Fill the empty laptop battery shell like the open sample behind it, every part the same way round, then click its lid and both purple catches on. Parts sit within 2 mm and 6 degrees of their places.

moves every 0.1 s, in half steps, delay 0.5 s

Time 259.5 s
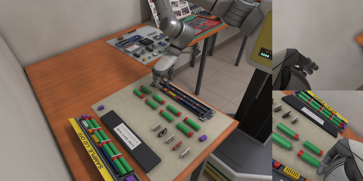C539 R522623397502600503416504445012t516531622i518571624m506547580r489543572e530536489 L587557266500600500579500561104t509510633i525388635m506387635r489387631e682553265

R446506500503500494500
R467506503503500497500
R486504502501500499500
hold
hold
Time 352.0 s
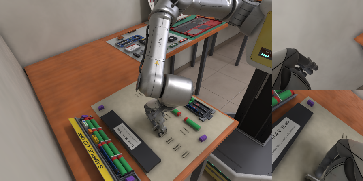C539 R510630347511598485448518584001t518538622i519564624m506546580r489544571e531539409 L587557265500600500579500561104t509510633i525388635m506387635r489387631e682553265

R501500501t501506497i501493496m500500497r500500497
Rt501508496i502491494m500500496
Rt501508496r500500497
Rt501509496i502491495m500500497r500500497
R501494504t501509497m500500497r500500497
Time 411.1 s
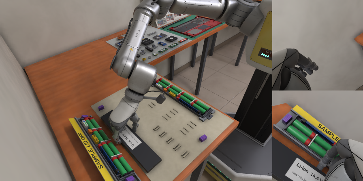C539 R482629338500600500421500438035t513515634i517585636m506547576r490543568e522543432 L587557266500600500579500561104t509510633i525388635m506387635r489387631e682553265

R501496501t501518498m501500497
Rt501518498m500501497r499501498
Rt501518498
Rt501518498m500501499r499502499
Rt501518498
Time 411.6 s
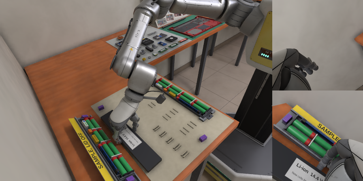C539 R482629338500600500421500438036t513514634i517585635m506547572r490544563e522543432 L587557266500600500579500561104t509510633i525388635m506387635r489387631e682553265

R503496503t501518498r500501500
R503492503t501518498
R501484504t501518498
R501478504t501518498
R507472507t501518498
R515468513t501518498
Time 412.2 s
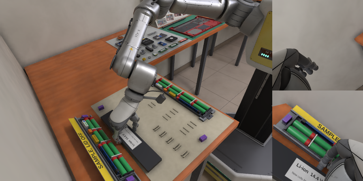C539 R482629338500600500421500438036t513514634i517585635m507548568r488547560e522543432 L587557266500600500579500561104t509510633i525388635m506387635r489387631e682553265

R531466526t501518498
R548468541t501518498e508458533
R564474556t501518498e511454542
R573478566t501518498e513454550
R581484572t501518498
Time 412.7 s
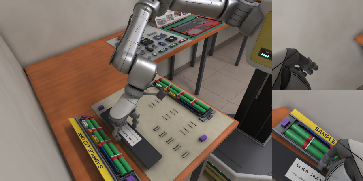C539 R482625339500600500421500438036t513514634i517585635m507548568r489547560e522541433 L587557266500600500579500561104t509510633i525388635m506387635r489387631e682553265

R584486572t501518498
R583492574t501518498
R584496575503502497500t501518498
R586498574t501518498e513478545
R586500574t501518498e513480542
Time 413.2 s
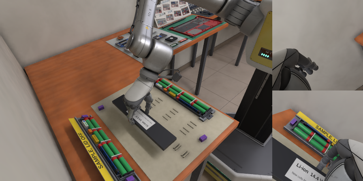C539 R497618352499600499421499438036t513514634i517585635m507548568r489547560e525529444 L587557266500600500579500561104t509510633i525388635m506387635r489387631e682553265

R584504572t501518498e511488539
R580510571t501518498e508496536
R573514563t501518498e506502524
R560518551t501518498e502504514
R542518538501502499500t501518498
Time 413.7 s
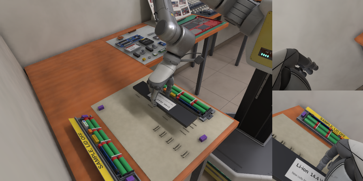C539 R518616370499600499421499439036t513514634i517585635m507548568r489547560e529521459 L587557266500600500579500561104t509510633i525388635m506387635r489387631e682553265

R524518521t501518498
R512512511t501518498
Rt501518498
Rt501518498
Rt501518498
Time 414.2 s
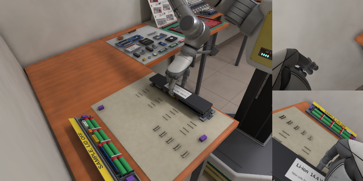C539 R536620385500600499421499439036t513514634i517585635m507548568r489547560e531520469 L587557266500600500579500561104t509510633i525388635m506387635r489387631e682553265

Rt501518498
R501502501t501518498
R500506500t501518498
R500510500501502499500t501518498
R500508500t501518498
R501508501t501518498
R501508501t501518498
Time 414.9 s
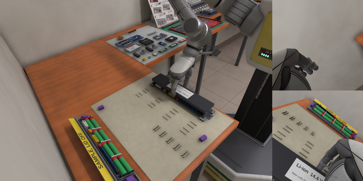C539 R538622387500600500420500440036t513514634i517585635m507548568r489547560e530521468 L587557266500600500579500561104t509510633i525388635m506387635r489387631e682553265

R501506501t501518498
R500504503t501518498
Rt501518498
R501500501t501518498
Rt500509499i500492499
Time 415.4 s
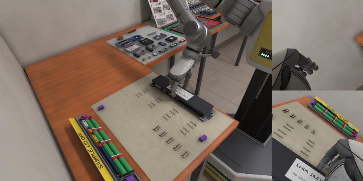C539 R538624387501600501420501440036t513514634i517585635m507548568r489547560e529522467 L587557266500600500579500561104t509510633i525388635m506387635r489387631e682553265

R501500501t500501500i500499500
Rt500499500i500501500
hold
Rt500499500i500501500
Rt500499500
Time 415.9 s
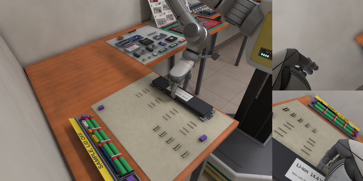C539 R538626387501600501420501440036t513514634i517585635m507548568r489547560e529523466 L587557266500600500579500561104t509510633i525388635m506387635r489387631e682553265

Rt499495500i500505500m500500501
Ri500506500m500499506r500498505
Rr500499505
R501498501t500499500m500500506r500499506
Rt500501500m499500506r500499506
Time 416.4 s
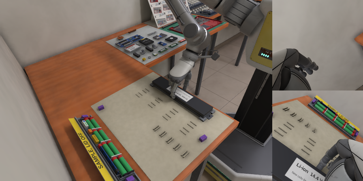C539 R538626387501600501420501440040t512512634i517587635m507548568r489547560e529523466 L587557266500600500579500561104t509510633i525388635m506387635r489387631e682553265

Rt500501500m499500506
Rr501498504
hold
hold
R501490501
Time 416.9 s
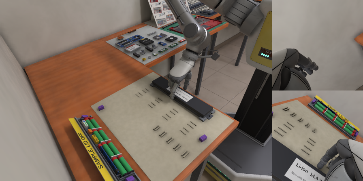C539 R538626387501600501420501440047t512508634i517593635m507547574r489545565e529523466 L587557266500600500579500561104t509510633i525388635m506387635r489387631e682553265

R501482501i500498500
R503480503499498501500t501503500i500495500
R503484503t501505500i500493500
R501488501499498501500t501508500i499491500
R503492500t502509500i500495500
Rt501508500i500495500
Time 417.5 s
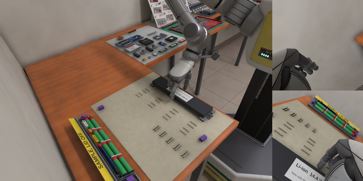C539 R538626387501600501420501440046t512508634i517593635m506547580r490543571e529523466 L587557266500600500579500561104t509510633i525388635m506387635r489387631e682553265

Rt500503500i501494500
Rt501516497i502479496m500500498r500501498
Rt500498500i500498500m500500501r500500501
Rt500499500i499500500
Rt499497501i498505502r500500501
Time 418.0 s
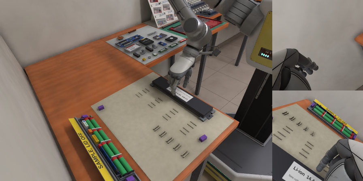C539 R538622387500600500421500439034t513516634i516584635m506547580r490543571e530521469 L587557266500600500579500561104t509510633i525388635m506387635r489387631e682553265

Rt500503500
Rt501505500
Rt501512498i502487497m500500499
Rt502526493i504473491m500500496r500500497
Rt500500501i500501500m501500500r499500500
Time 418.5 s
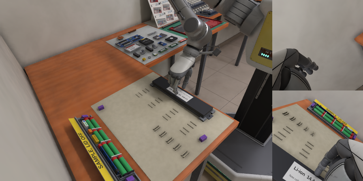C539 R538621387500600500421500439019t514525633i517573634m506547579r490543571e530521469 L587557266500600500579500561104t509510633i525388635m506387635r489387631e682553265

Rm500500501r500500501
R500500503r500500502
R500502503
R501504501
R501504501
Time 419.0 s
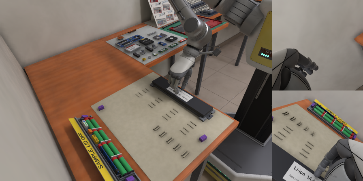C539 R538622387500600500421500439005t516534632i518564633m506547579r490544571e530521469 L587557266500600500579500561104t509510633i525388635m506387635r489387631e682553265

R501506501
R501508501
R501510501
R501514501
R501520501
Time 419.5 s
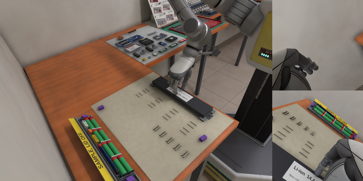C539 R538622387500600500421500439018t515527635i517574635m507547580r489544571e530522469 L587557266500600500579500561104t509510633i525388635m506387635r489387631e682553265

R501524501t500499499i499500500
R501528501t500499500e491510478
hold
Rt500501500i500500501
Rt501512498i502489498m500500498r500500498
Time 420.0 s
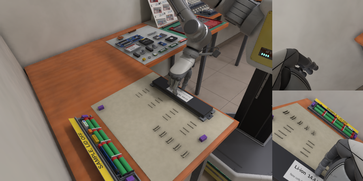C539 R538623387500600500421500439018t515527634i517575635m507547580r489544571e529522468 L587556266500600500579500561104t509510633i525388635m506387635r489387631e682553265

R501528504t502523494i503479494m500500496r500500497
R501526504t503528492i504474492r500500497
R501516504t502527493i503479493m500500497r500500497
R496502501t499494502i498520505m500500502r500500503
R496482501t497482505m500499504
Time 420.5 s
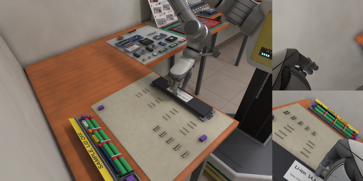C539 R538623387500600500421499439019t515526633i516574635m507547580r489544571e529522467 L588557266500600500579500561104t509510633i525388635m506387635r489387631e681553265

R500466500t496478504
R505456493499502501500t498489502m500500502
R508456479t500499500
R509464454500504500500t500504499i499501500
R512476430500508500500e502476412
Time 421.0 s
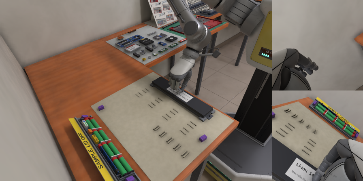C539 R539624388501600500421501439000t517541631i519555630m507547576r489544568e530522468 L587557266500600500579500561104t509510633i525388635m506387635r489387631e681554265

R515486409500510500500e502480385
R519492399500510500500e505488377
R521498398499510501500
R519502399499508501500
R518506398499508501500
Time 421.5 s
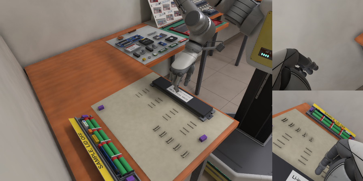C539 R539615383500600500420500440023t514523635i517576635m507547580r489544572e532517466 L587556266500600500579500561104t509510633i525388635m506387635r489387631e682553265

R516510402499510501500
R516512416497508500500e520518409
R512510433497506500500
R509506454497504500500
R504504472
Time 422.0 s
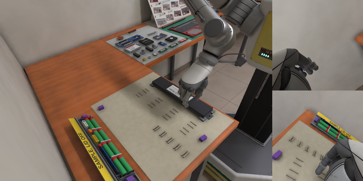C539 R543613360500600501415500447021t514525634i516577635m507547580r489544572e534515436 L587557265500600500579500561104t509510633i525388635m506387635r489387631e682553265

R502502487499502501500
hold
hold
hold
hold
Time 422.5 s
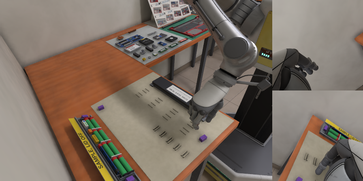C539 R547616336500600501411500454021t514525634i516577635m507547580r489544572e538519415 L587557265500600500579500561104t509510633i525388635m506387635r489387631e682553265

R500498503
R498498504
hold
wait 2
R501518499
R503534497
